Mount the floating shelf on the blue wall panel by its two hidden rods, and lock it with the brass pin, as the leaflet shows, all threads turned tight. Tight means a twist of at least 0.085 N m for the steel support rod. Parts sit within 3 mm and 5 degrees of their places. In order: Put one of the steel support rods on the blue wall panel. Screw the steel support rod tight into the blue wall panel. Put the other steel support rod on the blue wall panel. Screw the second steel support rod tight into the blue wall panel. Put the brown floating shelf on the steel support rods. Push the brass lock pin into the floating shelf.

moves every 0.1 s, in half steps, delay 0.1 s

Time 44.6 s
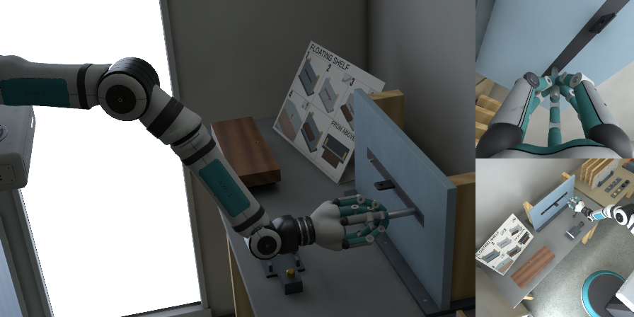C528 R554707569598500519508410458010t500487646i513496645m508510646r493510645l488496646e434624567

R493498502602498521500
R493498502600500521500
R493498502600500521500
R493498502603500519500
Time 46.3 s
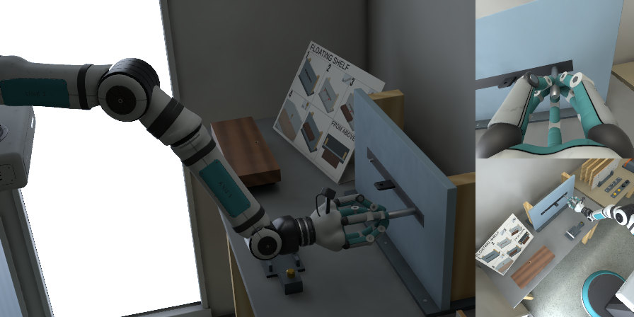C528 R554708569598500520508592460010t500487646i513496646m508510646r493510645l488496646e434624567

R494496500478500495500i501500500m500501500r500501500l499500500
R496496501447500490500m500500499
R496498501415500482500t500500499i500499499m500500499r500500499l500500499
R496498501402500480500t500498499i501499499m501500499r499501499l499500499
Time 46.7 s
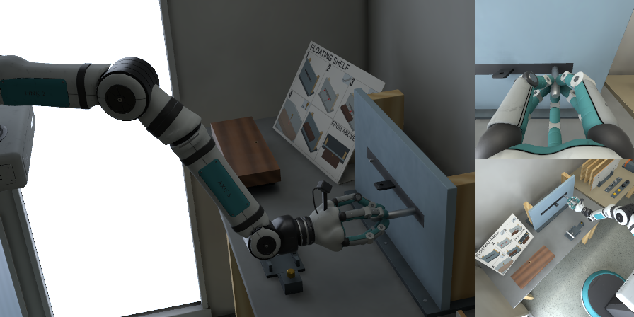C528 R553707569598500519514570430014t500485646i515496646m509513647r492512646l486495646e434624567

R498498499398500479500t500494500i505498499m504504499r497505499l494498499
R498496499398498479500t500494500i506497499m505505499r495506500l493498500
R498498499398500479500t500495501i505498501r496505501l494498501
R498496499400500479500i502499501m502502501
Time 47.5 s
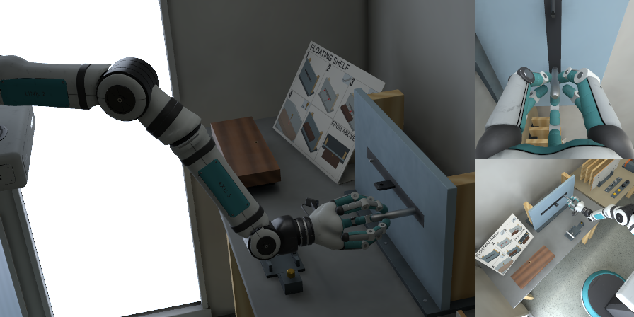C528 R553708569598500520514429431028t500478646i521493646m513518647r487518646l480493646e434624567

R498496499400500479500
R498498499400500479500
R498496499398500479500
R497498501397500481500
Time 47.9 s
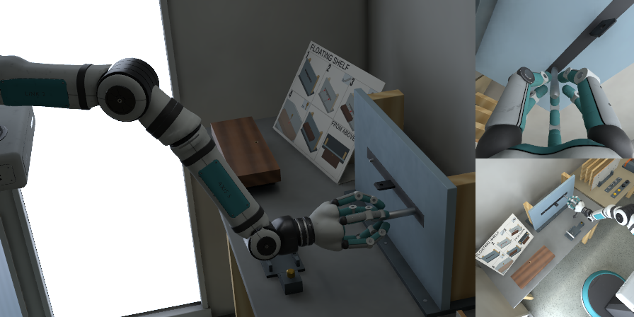C528 R554708569598500520500400500028t500478647i521493646m513518647r487518646l480493646e434624567

R497498501399500481500
R498498499400500479500
R496498499398500479500
R496498499398500479500
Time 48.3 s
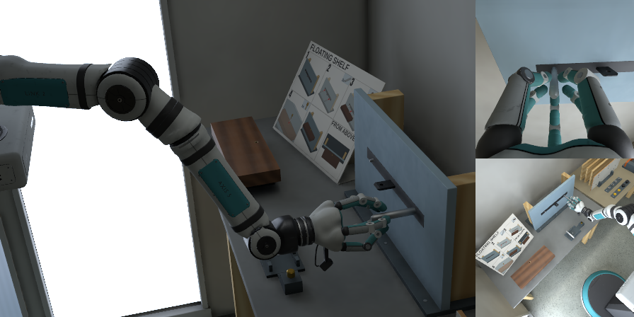C528 R553708569598500520486429569028t500478647i521493646m513518647r487518646l480493646e434624567

R498496499400500479500
R498498499400500479500
R497496501398500479500
R497498501398500479500
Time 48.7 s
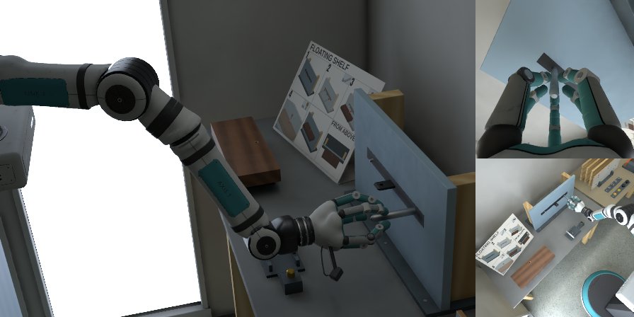C528 R553707569598500520480500598028t500478647i521493646m513518647r487518646l480493646e434624567

R498498499398500479500
R498498499400500479500
R498496499400500479500
R498498499398500479500
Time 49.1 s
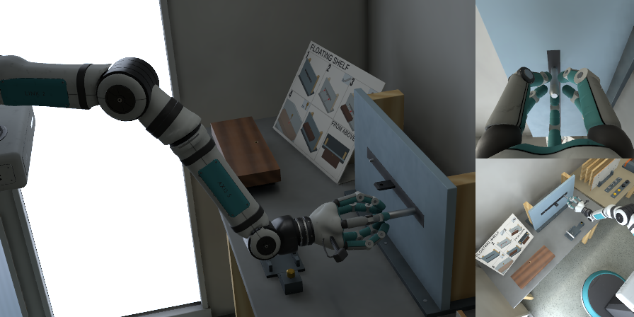C528 R553707569598500520486570570028t500478647i521493646m513518647r487518646l480493646e434624567

R498498499398500479500
R497498501400500479500
R497496501425500485500
R498498499466500494500
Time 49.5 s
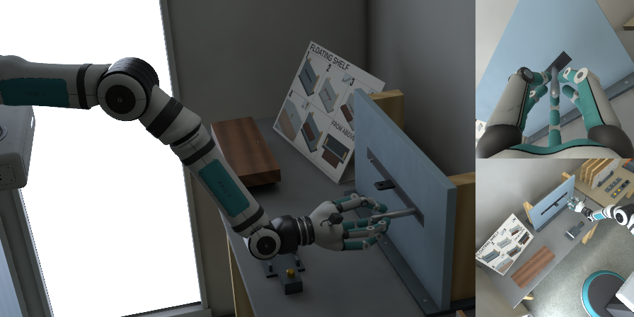C528 R553707569598500519498600509028t500478647i521493646m513518647r487518646l480493646e434624567

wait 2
Ri501500500
Rt500504500i497501500m498497500r502498500l503501500
Rt500505500i496501500m497496500r502497500l504502500
R496498501504500499500t500505500m497496500r503497500l505502500
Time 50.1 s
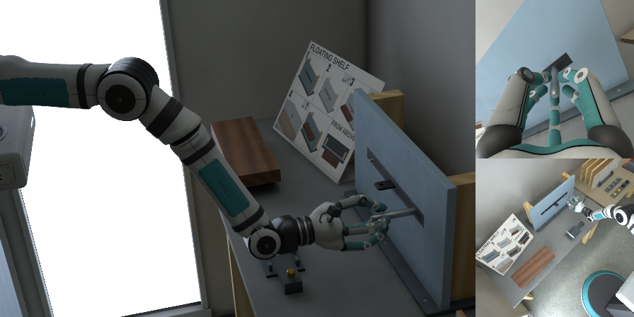C528 R554708569598500519499600506026t500480647i520494646m512517647r488517646l481494647e434624567

R496498501508500500500t500505500i496501500m497496500r503497500l505502500
R498498499516500503500t500505500i496501500m497495500r503497500l505501500
R500496500527500506500t500505500i496501500m497495500r502496500l505501500
R498498499557500511500t500499500i496502500m498497500r502496500l505502500
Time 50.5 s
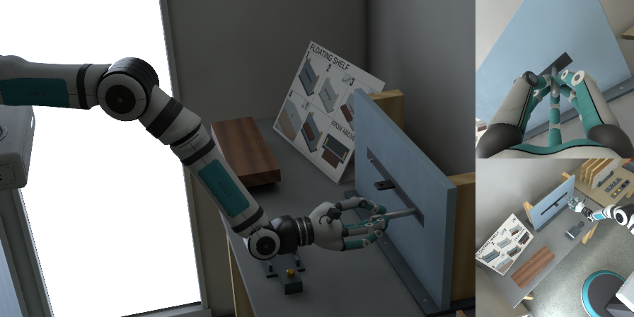C528 R553707569598500519497599515015t500485647i516495647m509512647r491514646l486495647e434624567

R498498499586500518500t500499499i500501500m500500499r502496500l501500500
R500498500600500521500r503496500
R498498499602500521500t500502499i498501499m498498498r501499499l503501498
R498498499602500521500t500511494i484505491m490486491r508489491l517505490
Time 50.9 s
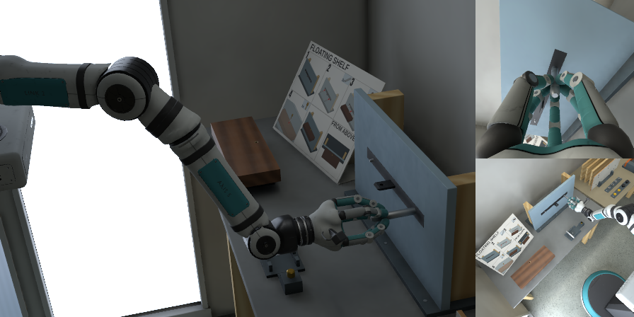C528 R553707569598500520486569571014t500484647i516495647m509512647r493511647l486496648e434624567

R498498499600500521500t500521488i472509481m483476481r515479481l529509480
R498498499601500519500t500526482i465511471m479471472r519472472l537510469
R496500499602500521500i466511472
R496500499602500521500l536509470
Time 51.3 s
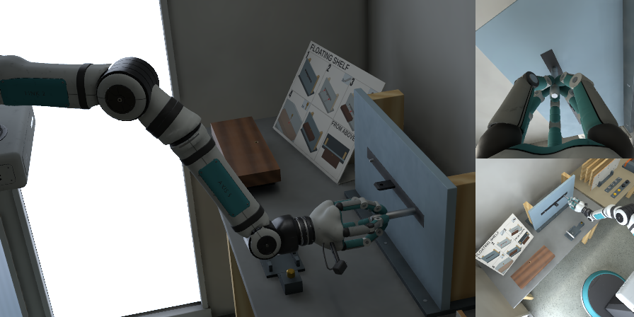C528 R554707569598500520480499598009t500486646i513496646m507509646r494509645l488498647e434624567

R496500499602500521500i467510473r518473474
R496500501602500521500i467509473
R496500501602500521500
R496500501602500521500
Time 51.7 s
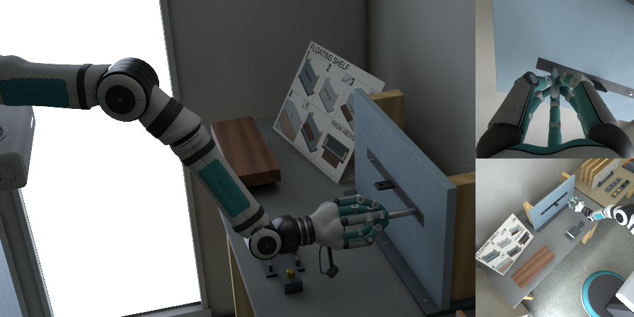C528 R554707569598499520486428568009t500486646i513496646m507509646r494509645l488498647e434624567

R496502501602500521500
R496502501602500521500
R496502501602498521500
R495500503600498521500l536507470
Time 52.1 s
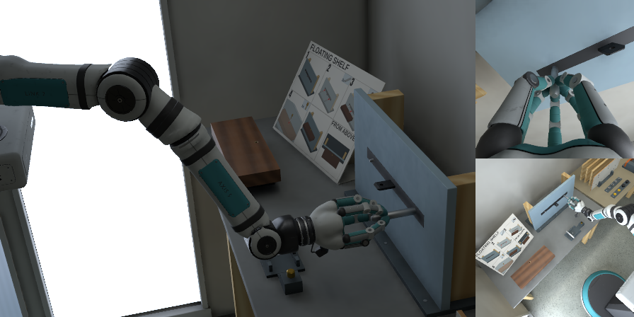C528 R554707569598500519500400498009t500486646i513496646m507510646r494509645l488498647e434624567

R495500503600500521500
R495500503602500521500
R495500503602498521500
R492500504602498521500
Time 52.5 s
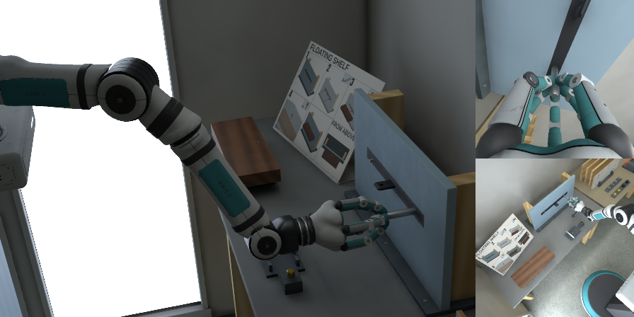C528 R554707569598500519514430430009t500486646i513496646m507510646r494509645l488497647e434624567

R492500504602500521500
R494498505602500521500
R494498505600500521500
R492498504601500519500
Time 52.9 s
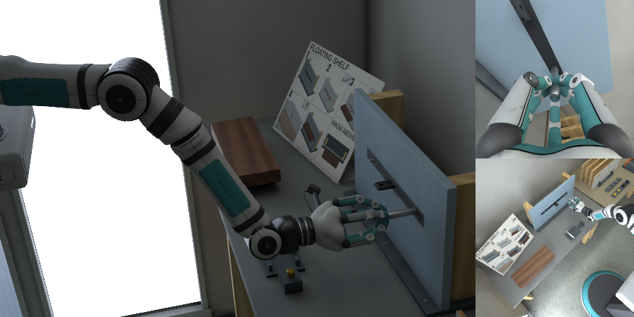C528 R554708569598501519519501402009t500486646i513496646m507510646r494509645l488497647e434624567

R492496504595500517500i467508473r517473475
R492496504559500512500
R493496502522498505500
hold
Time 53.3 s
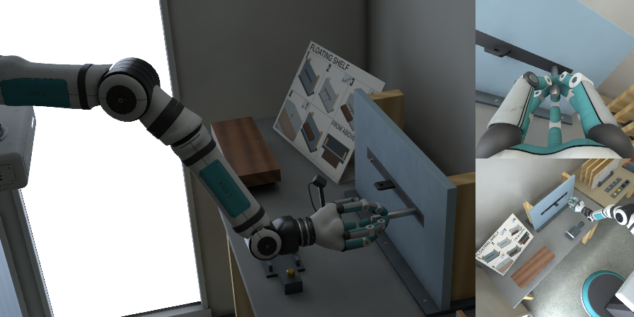C528 R554708569598501519516554417009t500486646i513495646m508509646r495510645l488498647e434624567

Ri467510472m477473472r515473475l536505470
R493496502503500499500
R493496502514500502500
R493494502525500506500
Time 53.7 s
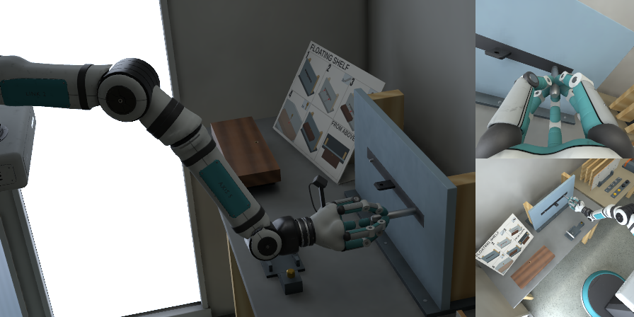C528 R554708569598500520516556419009t500486646i513495646m508509646r495510645l489498647e434624567

R493494502520500504500
R493496502508500500500i467511472r514472476l537504470
hold
hold
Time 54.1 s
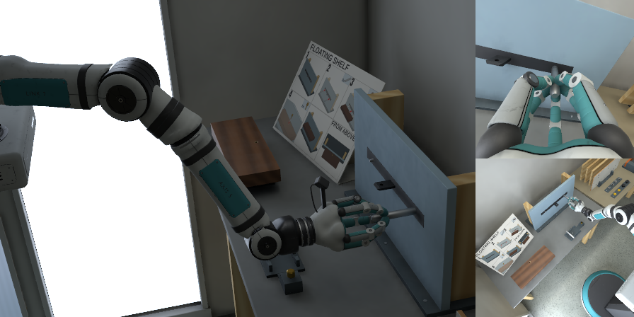C528 R554708569598500519515565426009t500486646i513494646m509509646r495510645l489498646e434624567

R493494502516500503500
R493494502528500504500t500525482i467512472m476474471r513472476l537503470
R493494502520500504500
hold
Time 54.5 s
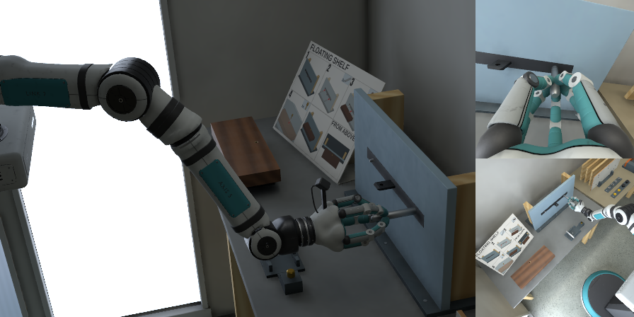C528 R554708569598500519513574434009t500486646i513493646m509508646r496510645l489499646e434624567

Ri468514472m475475471r511471476l537501470
R494494500501498498500
hold
Ri468515472m474475471r510471476l537499470
